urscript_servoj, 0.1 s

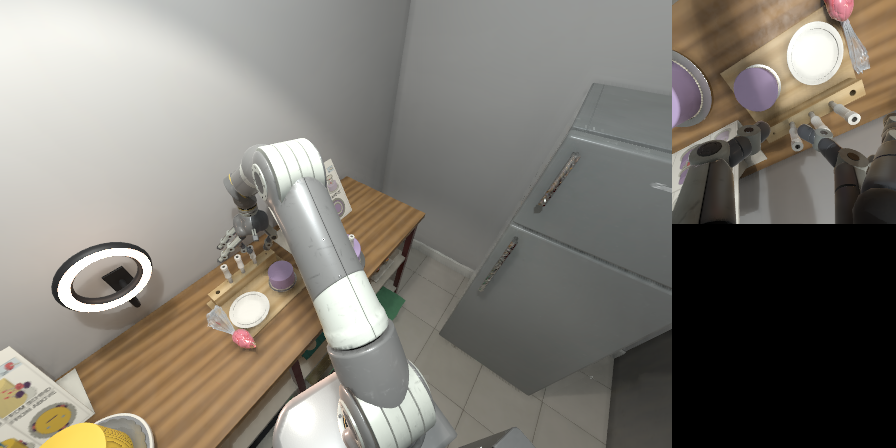R joints 1 46 6 83 -19 59 -90, 698 53 223, 1 4 -100, 18 98 5, 36, tips 0 -31 176, 30 124 157, 0 29 178, -30 124 157. Torso joints 930. Base. Camera 11 116 962, 62 -35 -70, -50 -87 0
servoj([0.0108, 0.8084, 0.1111, 1.4430, -0.3232, 1.0336, -1.5677])
rq_move(194)
set_thumb([0.000, -0.031, 0.176])
set_index([0.030, 0.124, 0.157])
set_middle([0.000, 0.029, 0.178])
set_ring([-0.030, 0.124, 0.157])
set_torso([0.930])
set_base([0.000, 0.000, 0.0000])

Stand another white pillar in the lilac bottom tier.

servoj([-0.0652, 0.8450, 0.1133, 1.3768, -0.3356, 1.0631, -1.5029])
set_thumb([0.000, -0.030, 0.176])
set_index([0.030, 0.125, 0.157])
set_middle([0.000, 0.028, 0.178])
set_ring([-0.030, 0.125, 0.157])
